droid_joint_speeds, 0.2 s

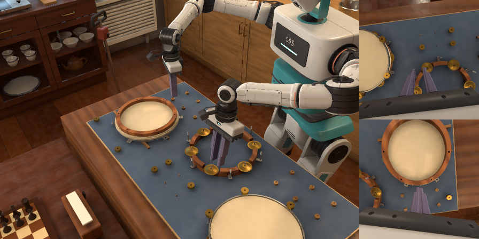R joints 105 34 -109 80 -75 82 -133, 539 -203 107, 0 1 -100, -6 -100 -1, 0. L joints 111 39 -114 94 -84 75 -112, 535 224 108, 16 5 -99, 28 -96 0, 24. Torso joints 384. Base. Camera 903 985 953, -24 -75 -62, -94 34 -5

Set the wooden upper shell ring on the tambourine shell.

[-0.10, 0.00, 0.01, -0.48, 0.01, 0.05, -0.31, 1.00, -0.19, -0.61, 0.13, -0.43, -0.18, -0.18, -0.13, 1.00, 0.000, 0.000, 0.000, 0.00]
